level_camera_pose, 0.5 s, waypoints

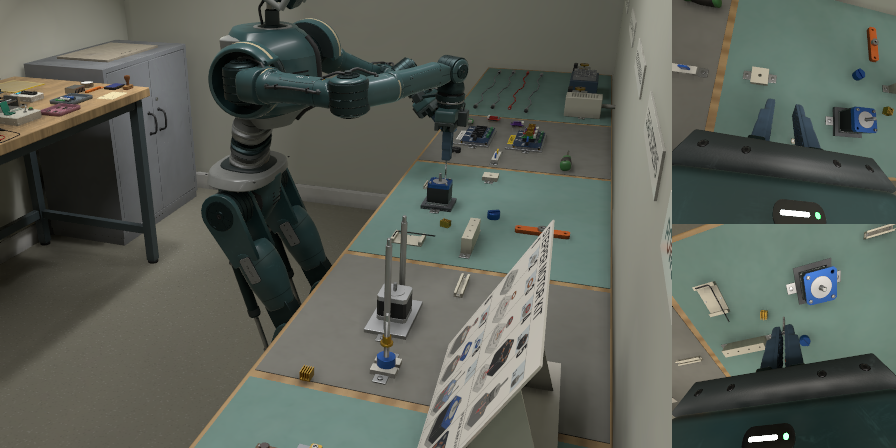R 270 548 1698, 0 100 0, 34 0 94, 5. L 318 565 1972, 61 74 -28, -42 0 -91, 26. Base. Camera 714, 0 40 92, 100 0 0
R568637674500600500534500594005 L580641743561574472458500409026 B500500500

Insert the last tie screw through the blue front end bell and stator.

R565639697500600500445500584000
